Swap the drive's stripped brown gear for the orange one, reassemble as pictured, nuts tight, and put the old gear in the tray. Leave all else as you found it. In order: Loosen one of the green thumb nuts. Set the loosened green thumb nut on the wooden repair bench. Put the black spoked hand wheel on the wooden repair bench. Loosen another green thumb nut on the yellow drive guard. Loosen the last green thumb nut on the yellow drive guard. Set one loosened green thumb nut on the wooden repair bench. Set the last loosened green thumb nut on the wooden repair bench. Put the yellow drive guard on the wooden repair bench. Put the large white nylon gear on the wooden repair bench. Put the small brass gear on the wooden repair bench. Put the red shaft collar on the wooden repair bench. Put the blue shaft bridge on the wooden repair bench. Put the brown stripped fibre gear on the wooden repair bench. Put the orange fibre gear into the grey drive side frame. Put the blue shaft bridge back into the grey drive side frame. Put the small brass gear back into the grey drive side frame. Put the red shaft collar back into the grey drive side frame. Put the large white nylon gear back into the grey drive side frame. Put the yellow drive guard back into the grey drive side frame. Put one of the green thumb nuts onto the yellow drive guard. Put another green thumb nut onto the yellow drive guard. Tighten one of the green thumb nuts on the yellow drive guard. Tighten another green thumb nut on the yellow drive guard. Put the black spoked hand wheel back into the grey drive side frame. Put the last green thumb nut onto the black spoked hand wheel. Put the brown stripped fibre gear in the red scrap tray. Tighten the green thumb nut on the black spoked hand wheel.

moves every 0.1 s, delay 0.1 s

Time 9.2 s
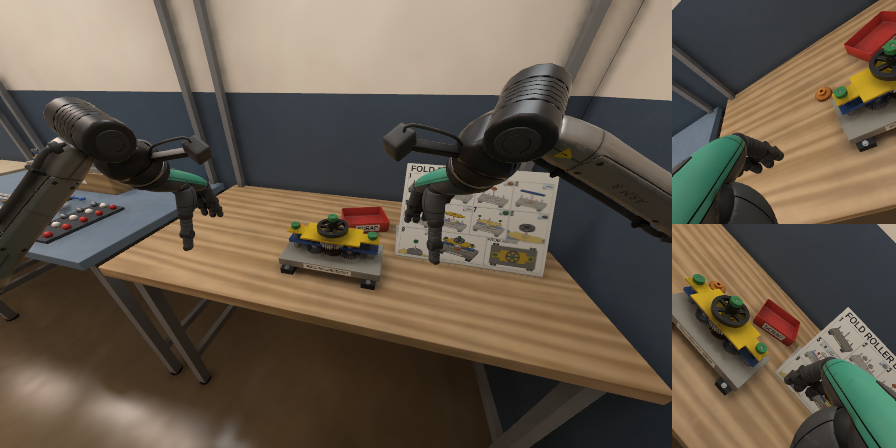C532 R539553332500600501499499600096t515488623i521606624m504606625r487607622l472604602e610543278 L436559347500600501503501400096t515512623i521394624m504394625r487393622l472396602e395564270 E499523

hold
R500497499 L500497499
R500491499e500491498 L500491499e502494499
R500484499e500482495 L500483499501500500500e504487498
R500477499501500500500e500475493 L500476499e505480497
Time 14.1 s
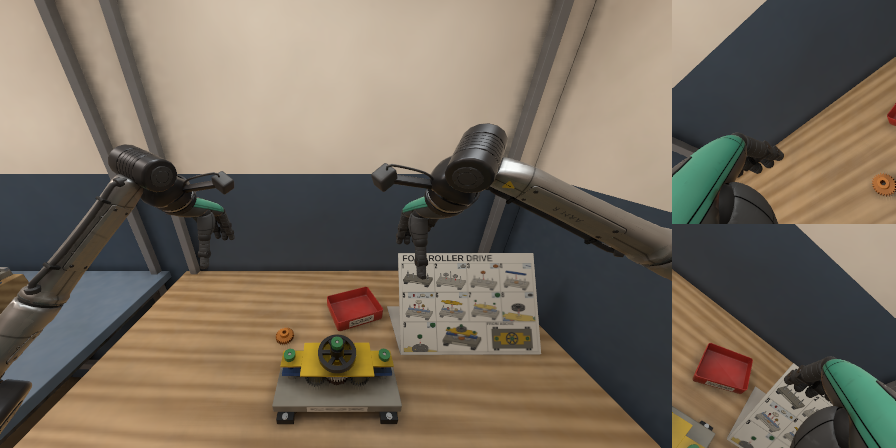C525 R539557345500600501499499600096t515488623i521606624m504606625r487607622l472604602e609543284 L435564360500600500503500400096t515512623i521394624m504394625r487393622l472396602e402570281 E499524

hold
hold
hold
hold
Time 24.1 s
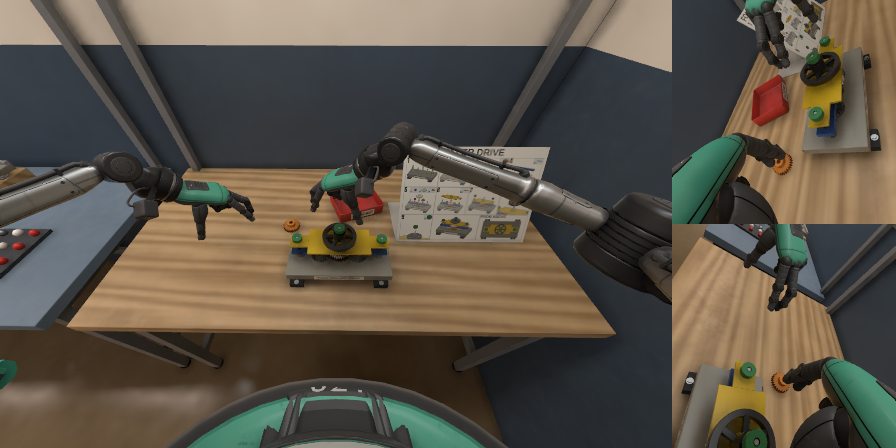C548 R502596347500600500409499542096t515488623i523606624m506606625r490540569l478537567e596555294 L435603342500600500418500443096t515512623i524395624m506394625r490460566l478461560e378545256 E500547

R500501499t500504501i501493501m500496500l500501496
R501505499t500510501i501487501m500490500
R502509499500500499500t500511501i500486501m500488500
R502511500t500512500i500488500m500488500
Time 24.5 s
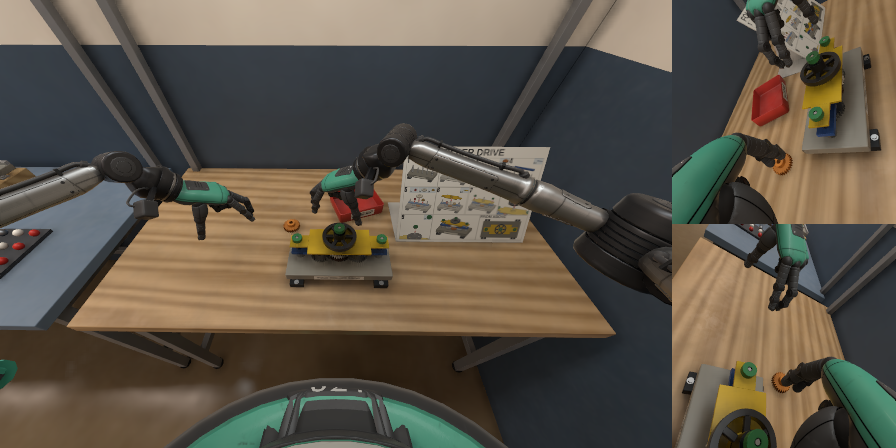C548 R502596347499600500409499542093t515492624i524598625m506602625r490540566l478539560e596555293 L435603342500600500418500443096t515512623i524395624m506394625r490460566l478461560e378545256 E500547

R501510500t500512500i500488500m500488500
R501510499t500513500i500489500m500488500
R502509499t500514500i500489500m500488500
R502508500t500512500i500490500m500488500
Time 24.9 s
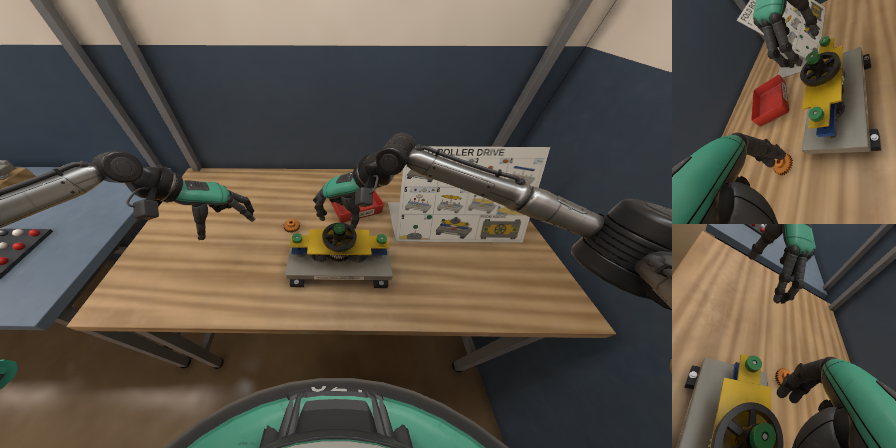C548 R503601347500600500409500542063t515507624i524583626m506587625r490541566l478539560e596557293 L435603342500600500418500443096t515512623i524395624m506394625r490460566l478461560e378545256 E500547

R501507500t500510500i500495500m501490500
R501507500t500502500i500496500m501495500
R501507500t500502500m500497500
R501506500t500504499i500496499m500497499r500500499
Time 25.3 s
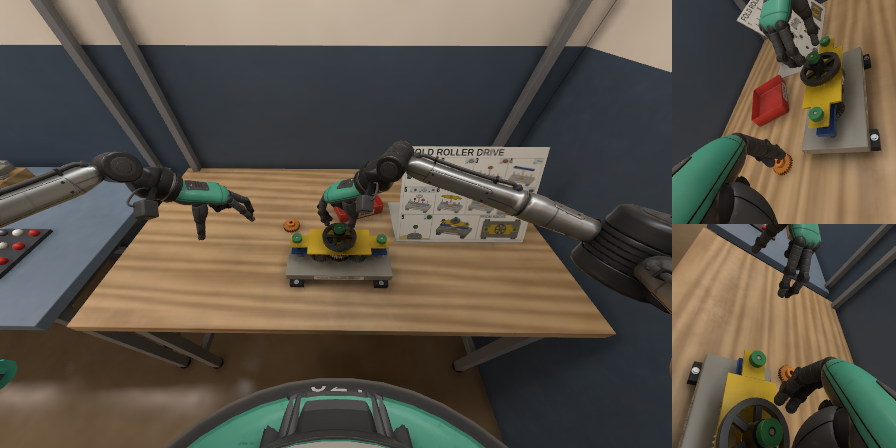C548 R504604347500600500409500542040t515519624i524574626m507574625r490541566l478539560e596558292 L435602342500600500418500443096t515512623i524395624m506394625r490460566l478461560e378545256 E500547

R501505500t499500500i500499500m500499500
R501504500t500504500i500498500m500498500
R501504499t500499500i500502500m500501500
R501504499i500501500
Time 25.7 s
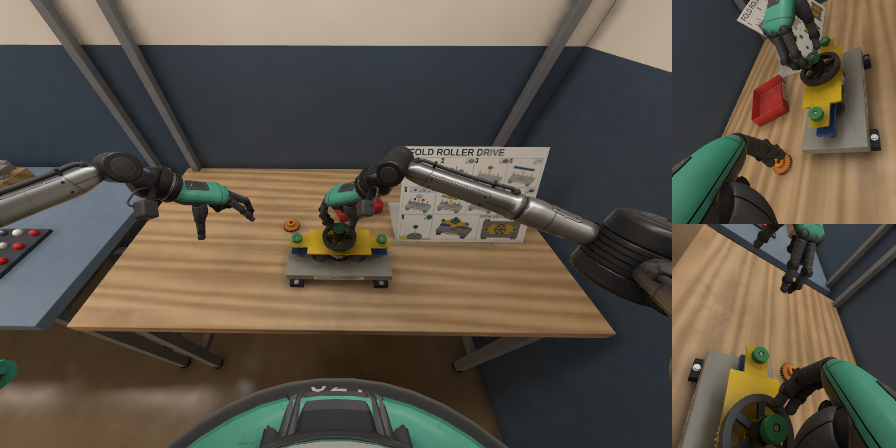C548 R504606347500600500409500542036t515521624i524572625m506572625r490541566l478539560e596559292 L435603342500600500418500443096t515512623i524395624m506394625r490460566l478461560e378545256 E500547

R501503500t500499500m500501500r500500501
hold
hold
hold
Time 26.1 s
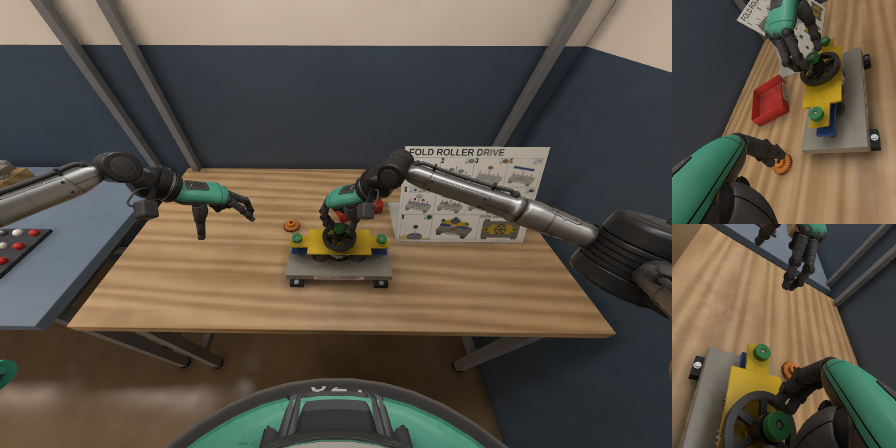C548 R505608347500600500409500542037t515521624i524573625m506573625r490540566l478539560e596559291 L435603342500600500418500443096t515512623i524395624m506394625r490460566l478461560e378545256 E500547

Rt500504500i500496500m500496500
Rt500505500i500495500m500495500
Ri500495500
R500500499t500504500i500495500m500495500
Rt500503500i500495500m500495500
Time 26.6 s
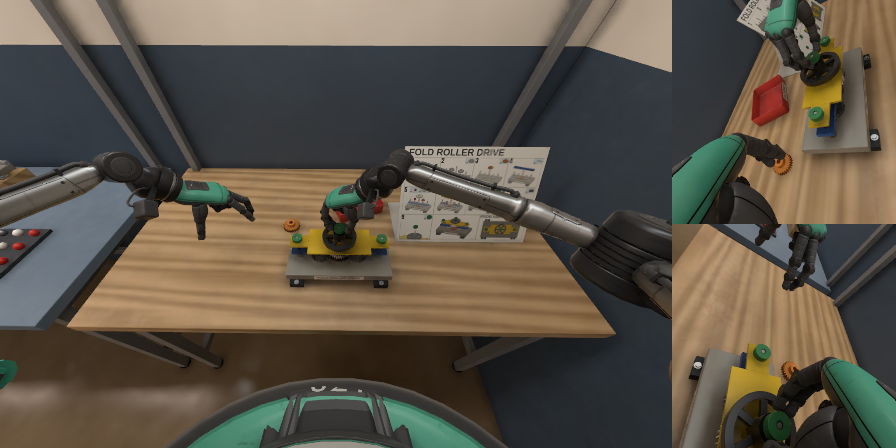C548 R504608347500600500409500542028t515525624i524568625m506568625r490540566l478539560e596559291 L435602342500600500418500443096t515512623i524395624m506394625r490460566l478461560e378545256 E500547

Rt500503500i500495500m500495500
Rt500499500i500499500m500495500
Rt500504499i499497499m500498499r500500499
R500500500t502518495i498491497m499493497r500500497l501500498
Rt503531489i498485495m499487494
R500500500500499500500t504535485i498482493m499484492r500500497l501501497
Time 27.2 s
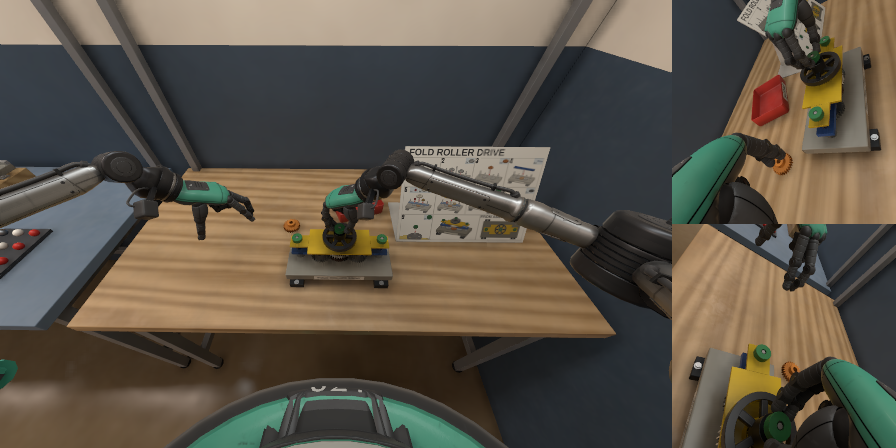C548 R504608347500600500409500542022t515527624i523564625m506564625r490540565l478539559e596559291 L435603342500600500418500443096t515512623i524395624m506394625r490460566l478461560e378545256 E500547

R500499500500496500500t505535485i497482493m499484492r500500497
R500499500500492500500i497482493m499483492r500500497l501500498
R499499500500488500500r500500497l500500498
R500499501500484500500m501484493r500500497l500500498
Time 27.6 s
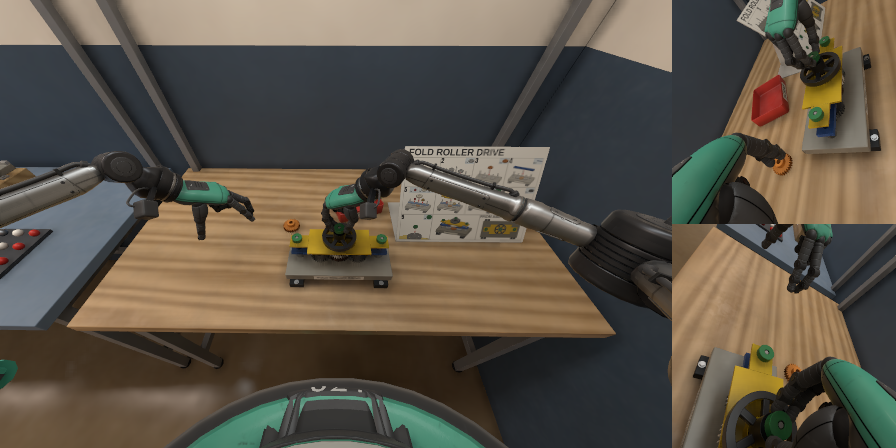C548 R504608347500600500407500537018t515529624i524563625m505563624r490540562l479540556e596560291 L435602342500600500418500443096t515512623i524395624m506394625r490460566l478461560e378545256 E500547

R500499500500482500500
R499499500500481500500t502534485r500501497l500501498
R499499499499480500500
R500499498499478500500t497534485i496481493m499487494l500501498
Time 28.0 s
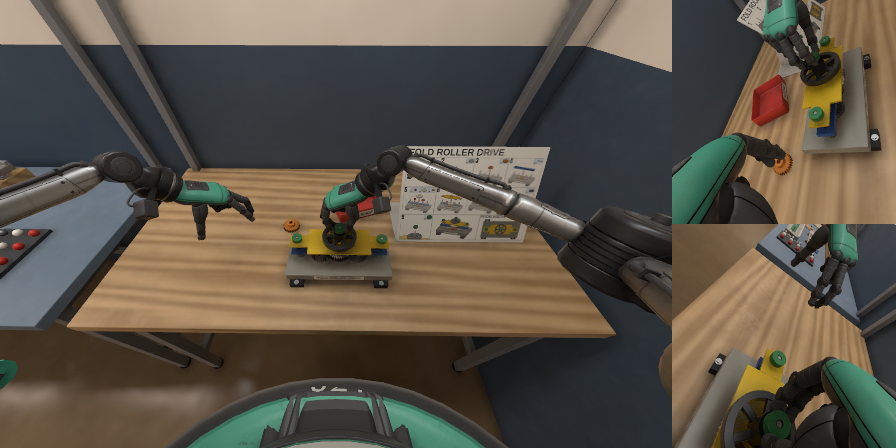C548 R504608347501600500401501513018t520529624i525563625m506561624r490541559l479540554e593560293 L435603342500600500418500443096t515512623i524395624m506394625r490460566l478461560e378545256 E500547

R500499498500477500500r499501498l500501498
R500499497500476500500
R500499497500475500500t492533485
R500499498499478500500t490532485i498479492r500501499
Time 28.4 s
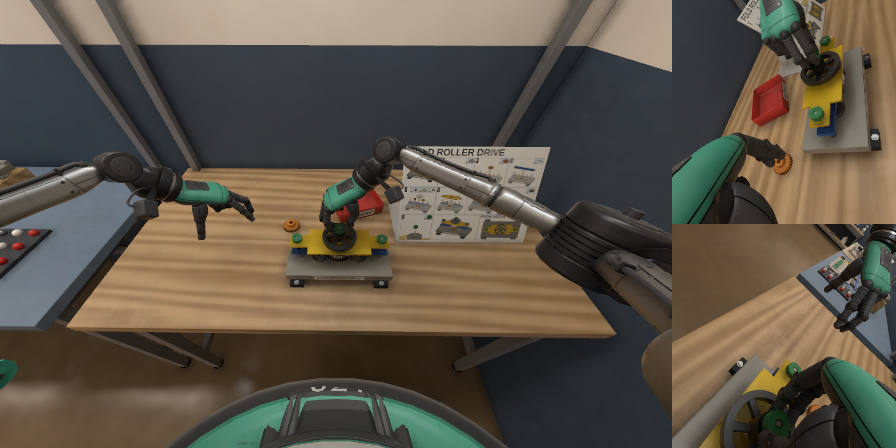C548 R504608347500600500402501482016t524531624i523565625m504559624r490542556l478541551e586560296 L435603342500600500418500443096t515512623i524395624m506394625r490460566l478461560e378545256 E500547

R500499498499487500500
Re497496503
Rt494533485i497481493r500501500
Ri496484494m501484493
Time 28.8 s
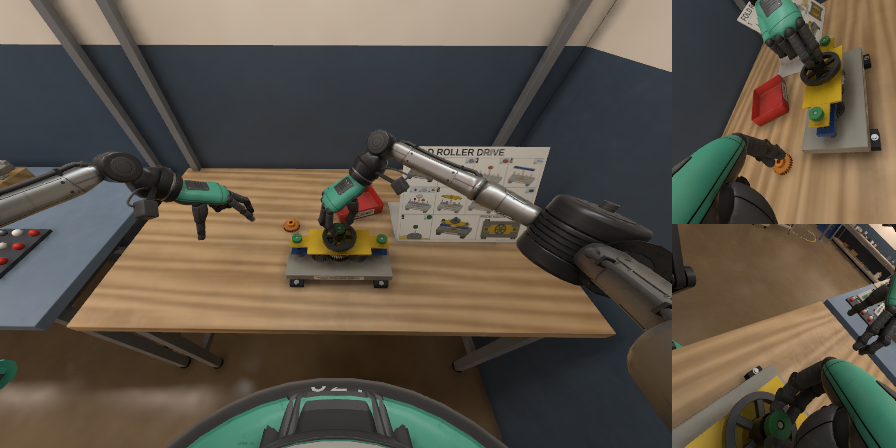C548 R504608347500600499407500462018t514529624i525562625m505562625r490542556l478542551e582559299 L435602342500600500418500443096t515512623i524395624m506394625r490460566l478461560e378545256 E500547

Rt503533486m501483492
R499499501500493499500t505531488i496487495
R499499501500473499500t505529489m499484493
R499499502500456500500i497487495m498485493
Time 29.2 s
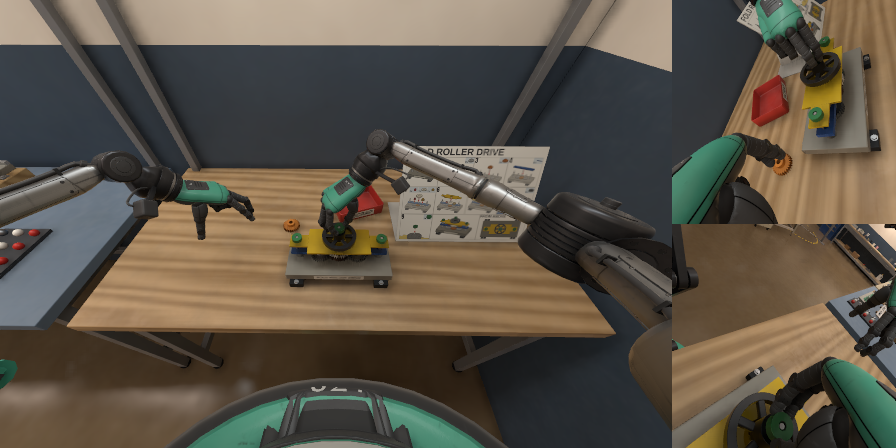C548 R504608346500600500409500458018t509530623i524561625m507564625r490543556l478542551e581559299 L435602342500600500418500443096t515512623i524395624m506394625r490460566l478461560e378545256 E500547

R499499502500448500500t506528490
R499499501500447500500i497488496m499486494
R499499501500447499500
R499498501500454499500t503527490e449480502
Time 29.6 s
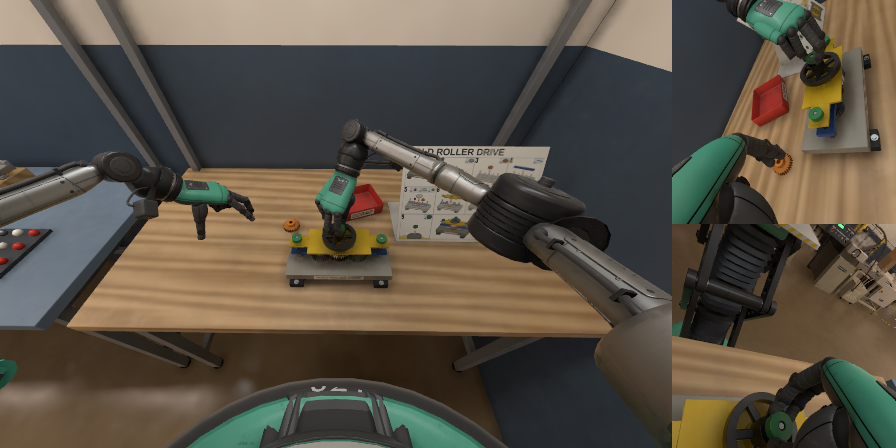C548 R504608347500600500456500410018t512529624i524562625m506563625r490543556l478542551e560554305 L435602342500600500418500443096t515512623i524395624m506394625r490460566l478461560e378545256 E500547

R500498500500474499500i498486495
hold
Rt502526490
hold
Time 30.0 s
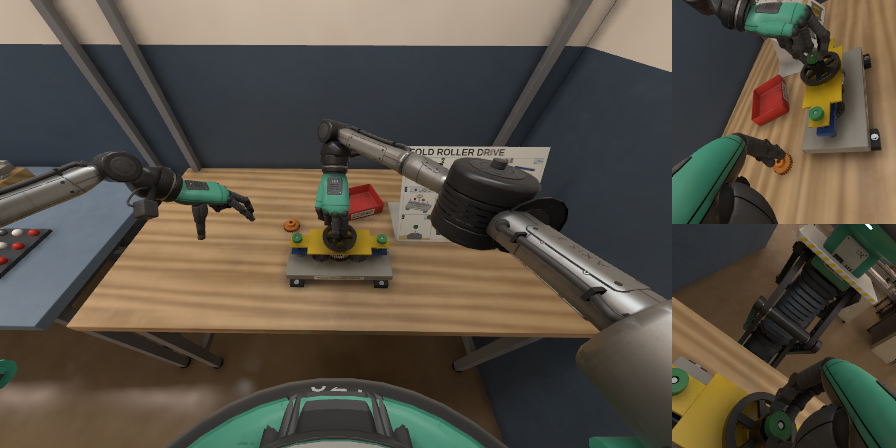C548 R505608347500600499497499400018t514529624i525562625m506563625r490543556l478542551e547550305 L435602342500600500418500443096t515512623i524395624m506394625r490460566l478461560e378545256 E500547

Rt501516495i498492497m500492497
Rt500503500i500499500m500498500
R500498500500503500500t500499500i500501500m500501500e502496501
R500495500500505500500t500499500i500502500m500501500e506494501
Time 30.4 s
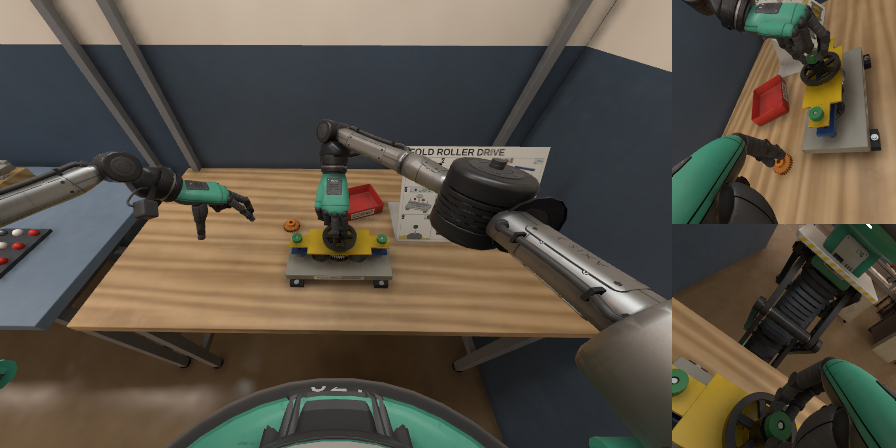C548 R504608347501600500496500400021t514528624i525563626m506564626r490543556l478542551e547550305 L435602342500600500418500443096t515512623i524395624m506394625r490460566l478461560e378545256 E500547

R500492500500508500500t500499499m500502499e510495502
R499492500500513500500t500498500i500502500m500502500e515498501
R500494500500523500500t501494500i499508500m500507500r500498502l500499502e526502501
R500497500501537500500i499507500m500506500r500499504l500499503e543507499
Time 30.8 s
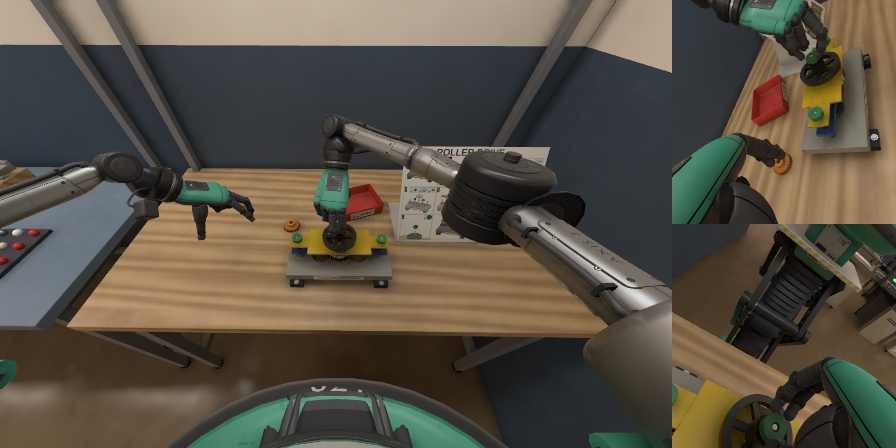C548 R504605347501600500480500402025t513526624i525566626m506567625r490543556l478542551e551548306 L435603342500600500418500443096t515512623i524395624m506394625r490460566l478461560e378545256 E500547

R501500500501549500500t501496500r500498507l501497504
R501500499500554500500l501499505
R501500499500555501500r500500504
R500500500501554501500r500500502l500500503
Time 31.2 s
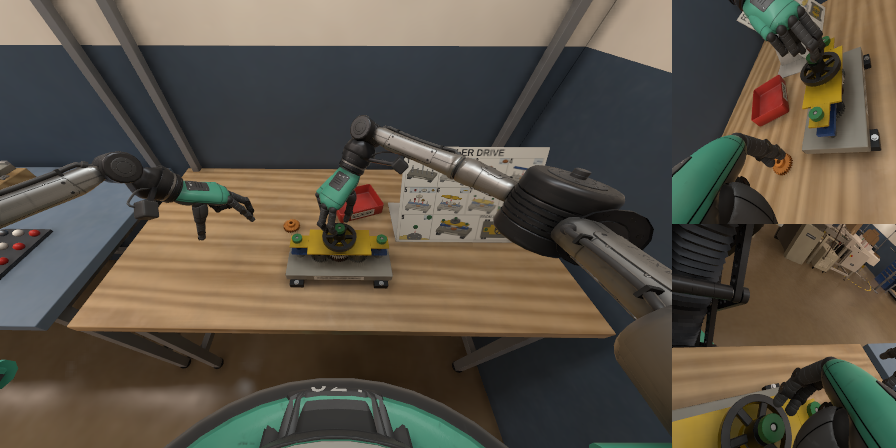C548 R504605347502600500422501437036t514521624i524572625m506572625r490541563l479539556e571552304 L435603342500600500418500443096t515512623i524395624m506394625r490460566l478461560e378545256 E500547

R500500500501554501500r500500502
R500500499501553501500l500500502e542497481
R500500499501551501500r500500502
R500499500501548501500r500499501
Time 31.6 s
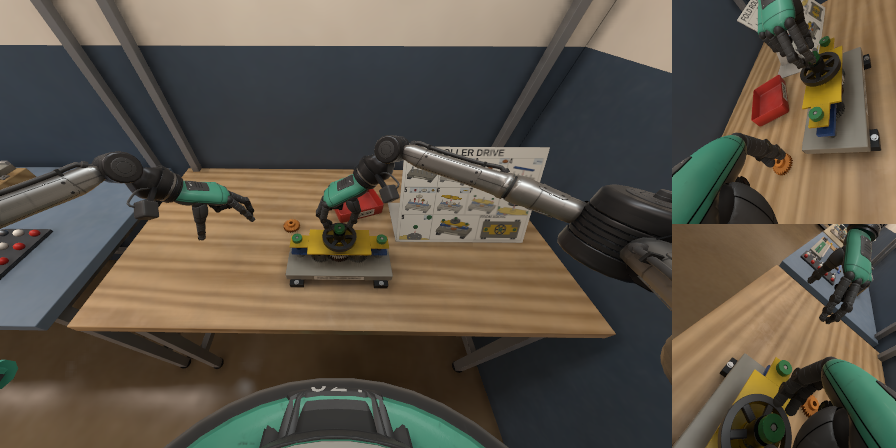C548 R504605347501600500400501509036t514521624i524572625m506572625r490541565l478539559e591554297 L435603342500600500418500443096t515512623i524395624m506394625r490460566l478461560e378545256 E500547

R500499500501545500500e515488494
R500499499501544500500
R499500499501545500500
R499501500501548500500
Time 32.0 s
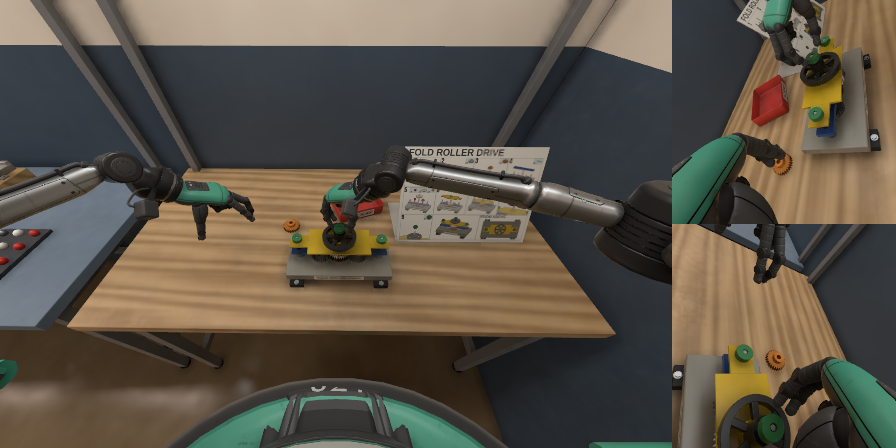C548 R504605347501600500427501568036t514521624i524572625m506572625r490540566l478539559e598550294 L435603342500600500418500443096t515512623i524395624m506394625r490460566l478461560e378545256 E500547

R499500500501551499500e478509511
R499499500501554499500
R499499500501554499500
R499500500501554499500e455512515
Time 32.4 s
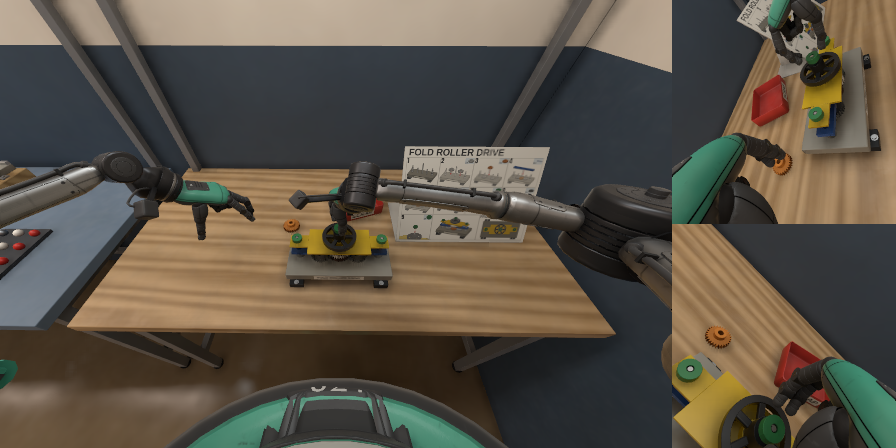C548 R504605347500600500492500600036t514521624i524572625m506572625r490540566l478539559e590553297 L435603342500600500418500443096t515512623i524395624m506394625r490460566l478461560e378545256 E500547

R500500500500555499500
R500500500500555498500e449508511
R500501499499554498500e450494513
R500502499500545498500e460482512
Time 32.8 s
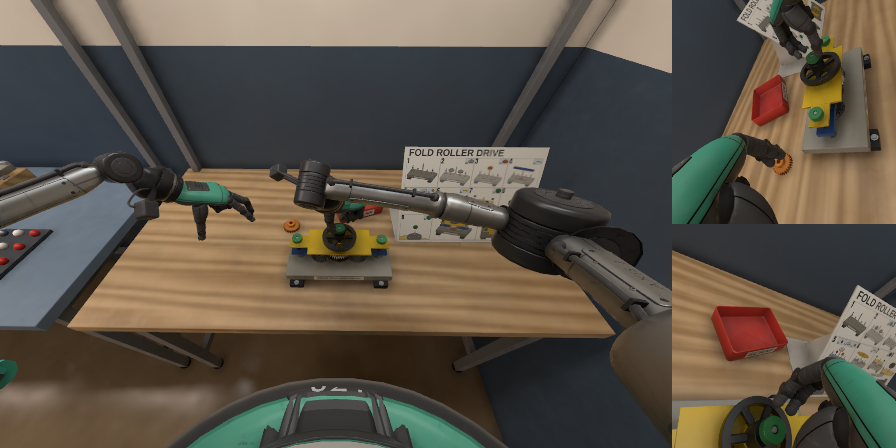C548 R504605347499600500564500577036t514521624i524572625m506572625r490540566l478539559e572559302 L435603342500600500418500443096t515512623i524395624m506394625r490460566l478461560e378545256 E500547

R500507499500527498500e476484507
R501509499500511499500e490491503
R501507499e497496501
hold
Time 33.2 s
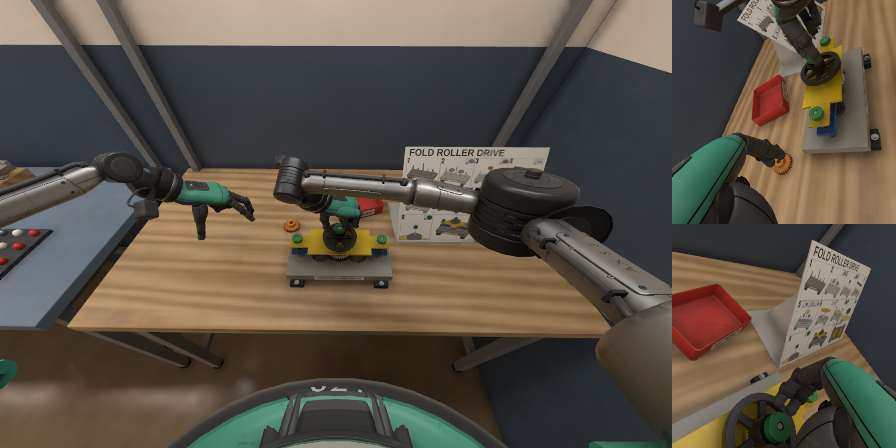C548 R504608347501600501586499550036t514521624i524572625m506572625r490540566l478539559e561553305 L435603342500600500418500443096t515512623i524395624m506394625r490460566l478461560e378545256 E500547

R500499500
hold
hold
Rt501501500i500497500m501498500
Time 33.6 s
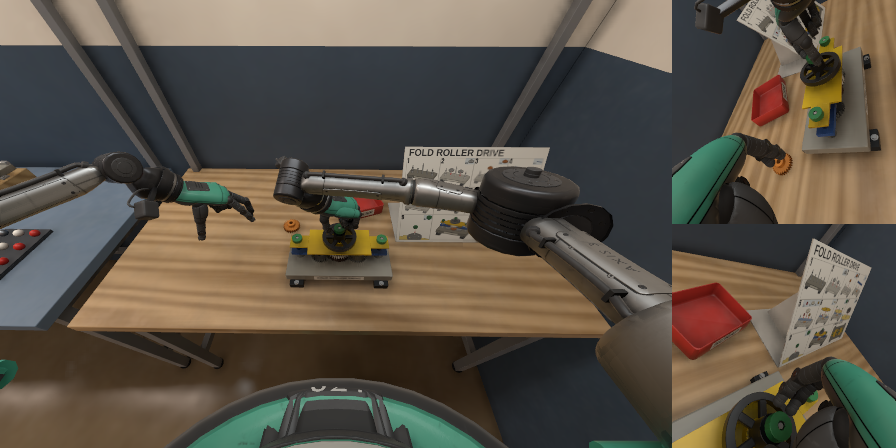C548 R504608347501600500586499550036t514521624i524572625m506572625r490540566l478539559e561553305 L435603342500600500418500443096t515512623i524395624m506394625r490460566l478461560e378545256 E500547

Rt501504500i500494500m501495500
hold
Rt500504500i500494500m500495500
Rt500503500i500494500m500495500
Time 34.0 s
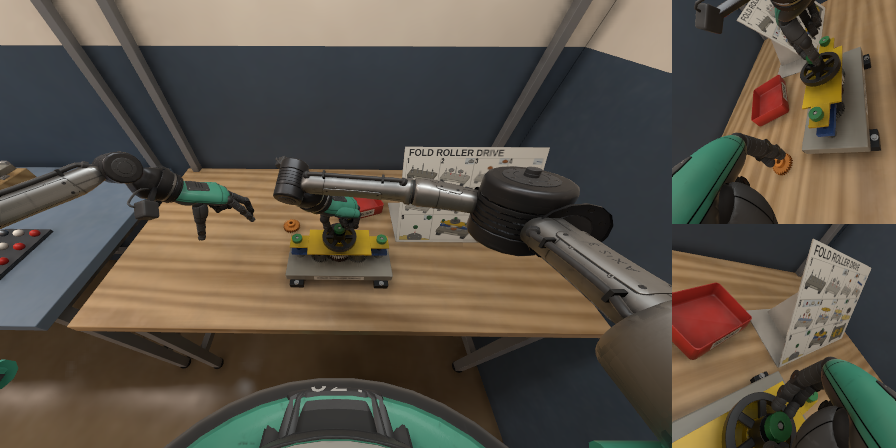C548 R504608347501600500586499550028t515525624i524567626m507568625r490540566l478539559e561553305 L435603342500600500418500443096t515512623i524395624m506394625r490460566l478461560e378545256 E500547

Rt500503500i500494500m500495500
Rt500503501i499499500m499500500
Rt500499500i499498499m500499499
Rt500506499i499495499m500497499
Rt501512497i499491498m500493498r500500497l501500497
R500500499500498500500t501511497i499492498
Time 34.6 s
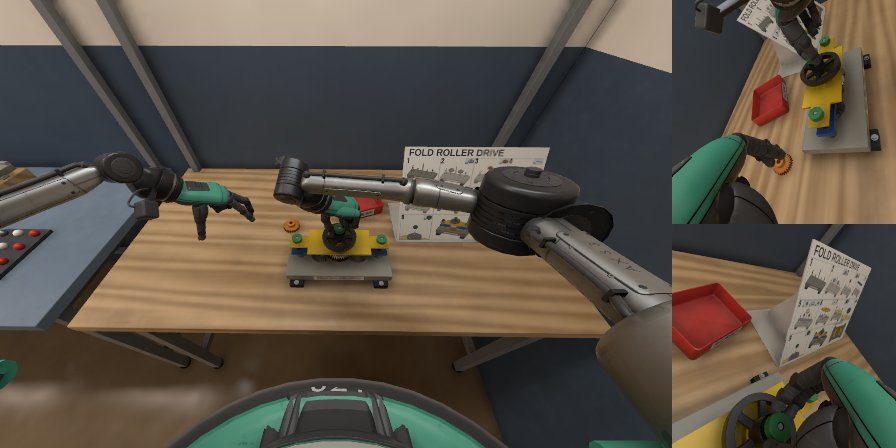C548 R504608347501600500586499550023t515526624i524563626m507565625r490540566l478539559e561553305 L435603342500600500418500443096t515512623i524395624m506394625r490460566l478461560e378545256 E500547

R500500500500479500500t501511497i499491497m499493497r500500497e516484503
R500500500499458500500t501512497m499493498r500500497l501500498
R500500499499446500500t501513496i498491497m500492497l500500498
R500500499499443501500t501515496r500500497l500500498
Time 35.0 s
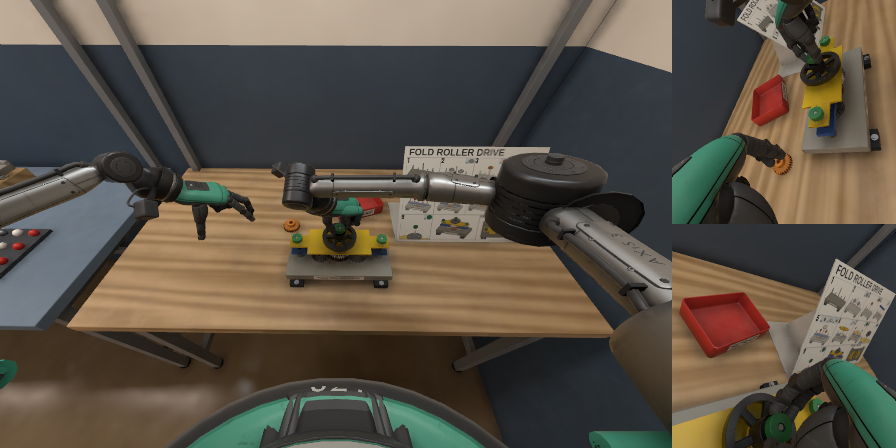C548 R504608347501600500568499573020t515527624i524561625m506563625r490540562l479539556e568547306 L435603342500600500418500443096t515512623i524395624m506394625r490460566l478461560e378545256 E500547

R500500499499442501500t501517495i498490497m500492497r500500497l500500498
R501500499499443501500l500501498e546488484
R501500499499444501500r500501498l500501498
R501501499499445501500r500501498l500501498
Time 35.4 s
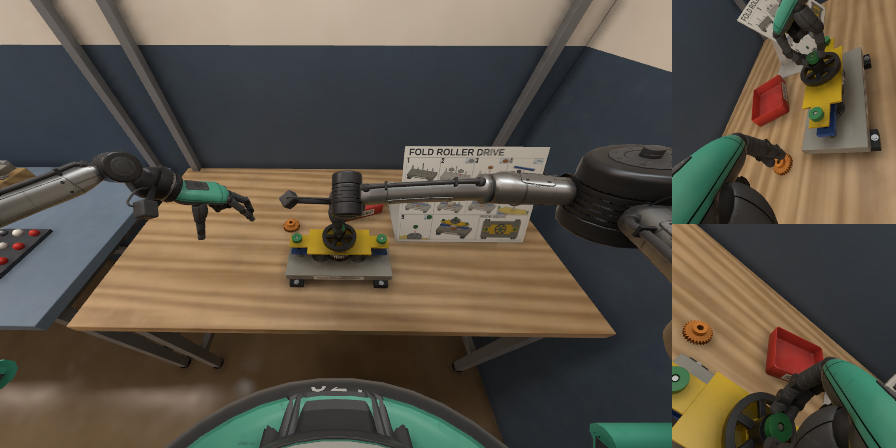C548 R504608347501600500492500600020t516528624i524562626m506563625r490540559l479540553e587543301 L435602342500600500418500443096t515512623i524395624m506394625r490460566l478461560e378545256 E500547

R501501500499450501500e521489489
R502501500499457501500
R502501500499461501500r499501499l500501499
R502501501499463501500
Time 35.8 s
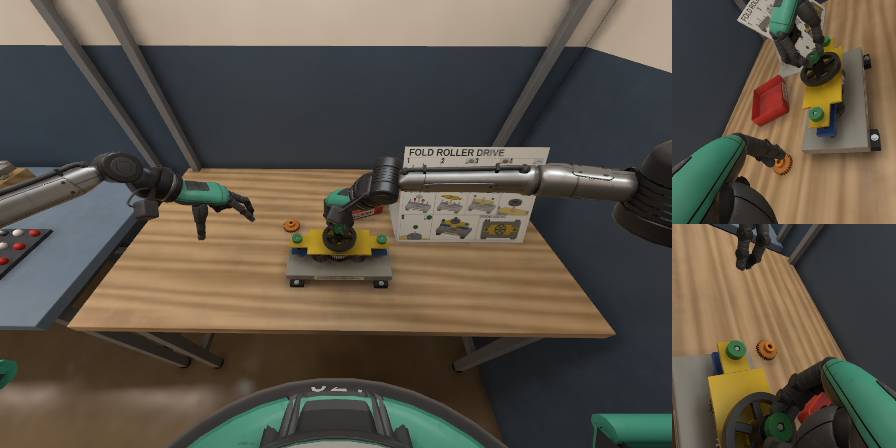C548 R504608346501600500428501569019t516528624i524562626m506563625r490540557l478541552e596538297 L435603342500600500418500443096t515512623i524395624m506394625r490460566l478461560e378545256 E500547

R502501501499464500500
R501501501499463500500r500502499e491522503
R501501501499458501500e484531505
R501501501499451501500
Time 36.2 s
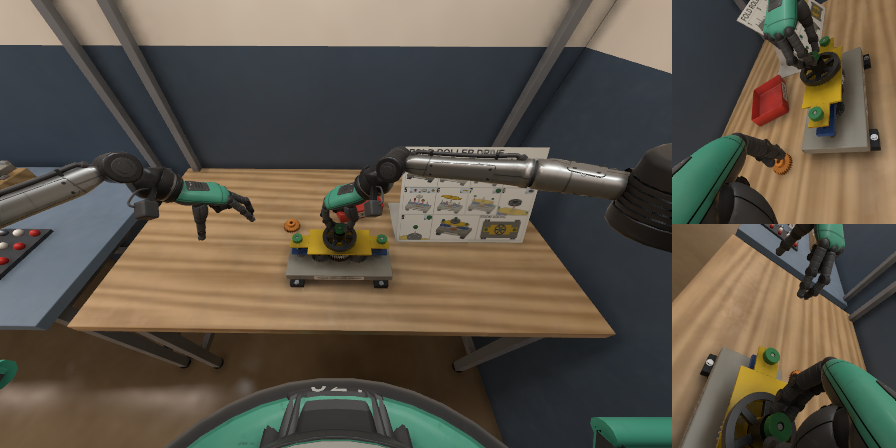C548 R504608347502600500403502523019t516528624i524562626m506563625r490542556l478542551e595542298 L435603342500600500418500443096t515512623i524395624m506394625r490460566l478461560e378545256 E500547

R501501501498446500500
R501501501498443500500t499516495
R501500501498443500500
R500500501499443500500e435493515
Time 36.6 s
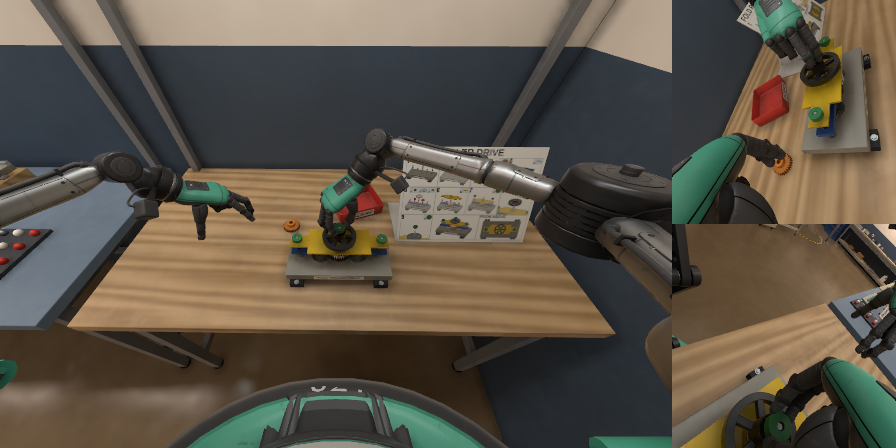C548 R504608347501600501413501450019t517528624i524562626m506563625r490543556l478542551e580550303 L435602342500600500418500443096t515512623i524395624m506394625r490460566l478461560e378545256 E500547

R500500501499442499500
R500499501499442499500
R500499501499457499500
R500499501499479499500
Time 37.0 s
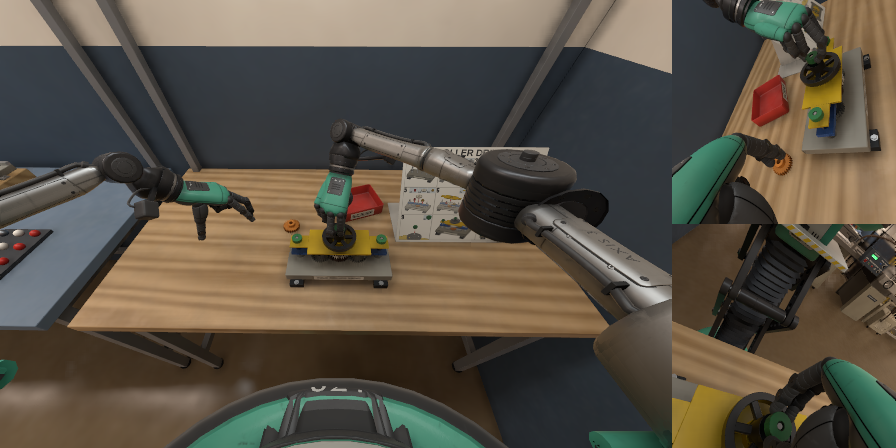C548 R504608347500600501479500402019t516528624i524562626m506563625r490543556l478542551e553547307 L435603342500600500418500443096t515512623i524395624m506394625r490460566l478461560e378545256 E500547

Rt498515496i498488496
hold
Rt498514496
R499500500500501499500t500507499i499495499m500496499
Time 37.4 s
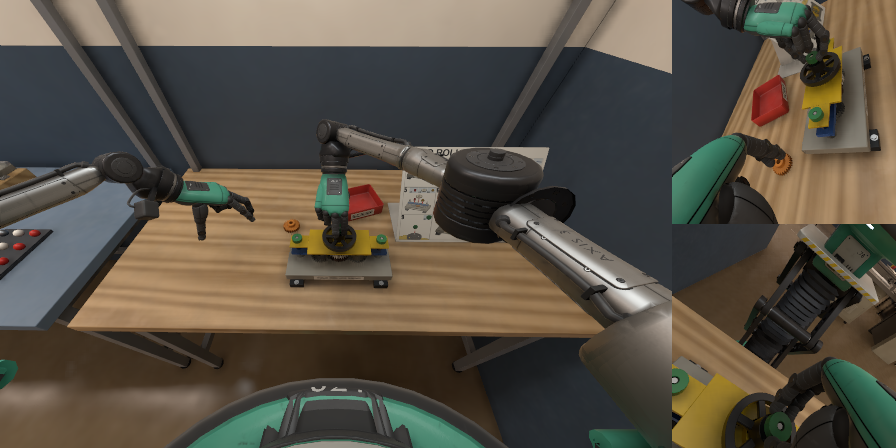C548 R504608347500600500497500400019t515528624i525562626m506563625r490543556l478542551e547547306 L435603342500600500418500443096t515512623i524395624m506394625r490460566l478461560e378545256 E500547

R499500501500502499500t501500500i500501500m500499500
R499498500500504500500t501499500m500501500
R500495500500506500500t501498500i500502500m500501500e508495502
R500493499500510500500t500498500i499502500m500502500
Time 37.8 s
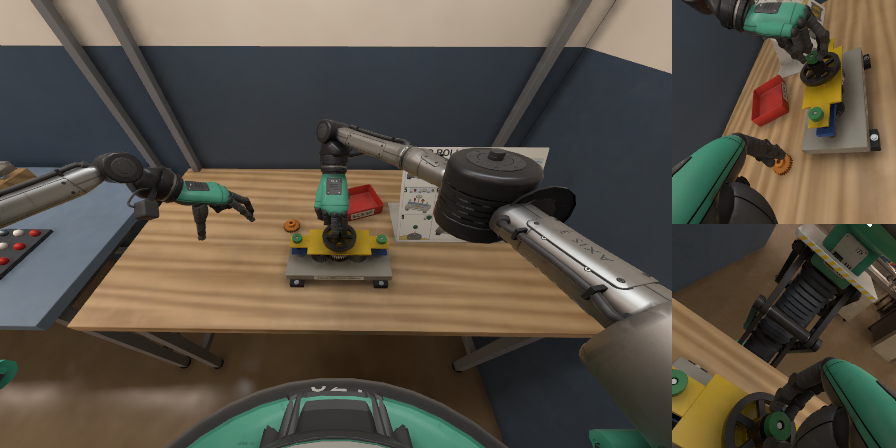C548 R504608347500600500495500400022t516527624i525564626m506565626r490543556l478542551e548547306 L435603342500600500418500443096t515512623i524395624m506394625r490460566l478461560e378545256 E500547

R501492499500516500500t500497500i499503500m500503500
R501495499500527500500t500495500i499509499m500506499r500499502l500499501
R501498499500541500500t499497500i499507499r500498506l501498505
R501500500500551500500i500504499r500499505l500498504e557504495
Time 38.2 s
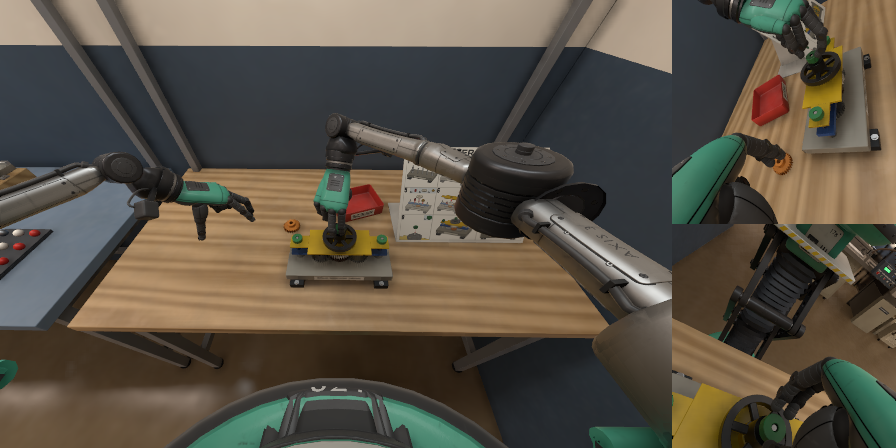C548 R504605347501600501471501404029t516524624i524568626m506568626r490543556l478542551e556546307 L435603342500600500418500443096t515512623i524395624m506394625r490460566l478461560e378545256 E500547

R501500500500554500500r500499503l501498504
R501500499500555501500r500498503l500499504
R500499499501555501500r500498504l501500504e555495482
R500499499501553501500
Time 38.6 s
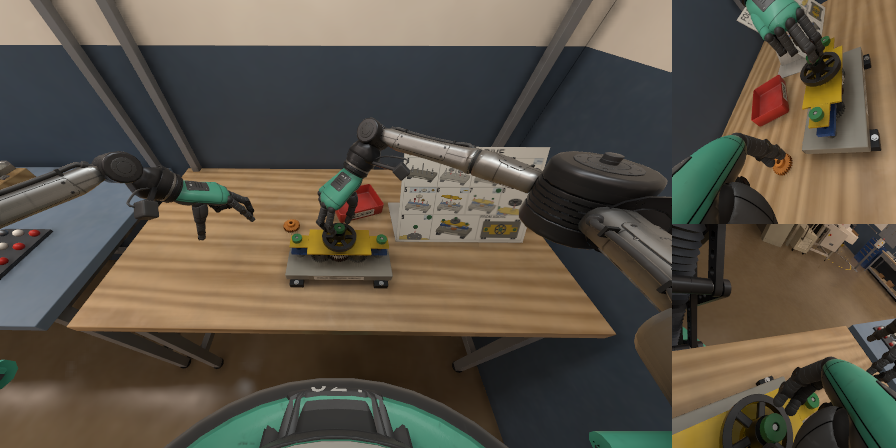C548 R504605346502600500413502450035t515522624i524572625m506572625r490540561l478539556e580547303 L435603342500600500418500443096t515512623i524395624m506394625r490460566l478461560e378545256 E500547

R500499499501549501500
R500500500501546501500r500501501l500500501
R500500500501543501500r500501501e516479493
R499500499501540500500r500501501e509484496
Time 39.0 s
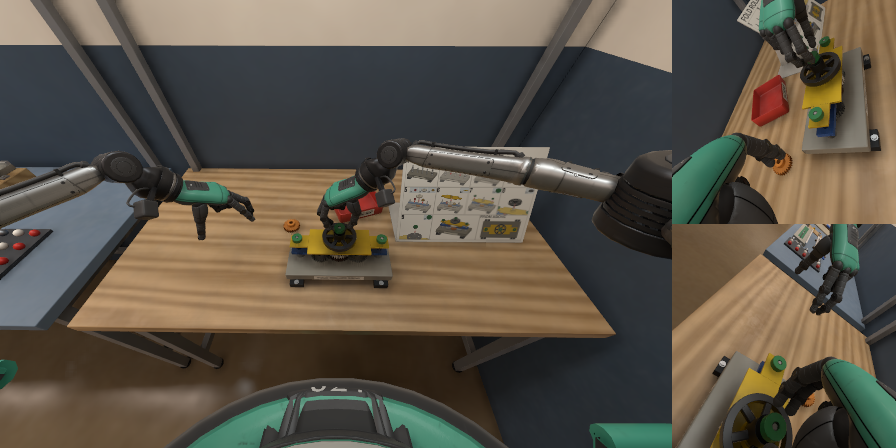C548 R505605347501600500402501520035t515522624i524572625m506572625r490539565l479539559e595542297 L435603342500600500418500443096t515512623i524395624m506394625r490460566l478461560e378545256 E500547

R499500499500539500500
R500499500500540500500
R500499500501542500500
R499499500501547500500
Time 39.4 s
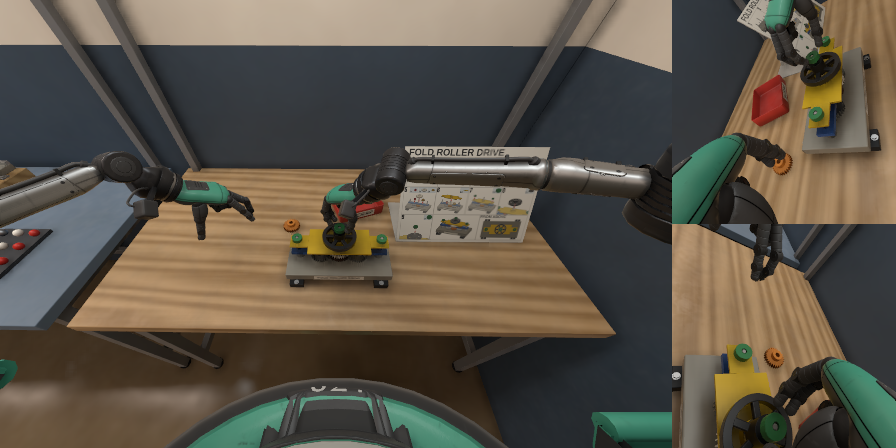C548 R505605346501600499428501570035t515522624i524572625m506572625r490540566l479539560e597538296 L435602342500600500418500443096t515512623i524395624m506394625r490460566l478461560e378545256 E500547

R499500501501551499500e476509513
R499500501501554499500
R499500501501555499500e457509518
R500500500500555499500
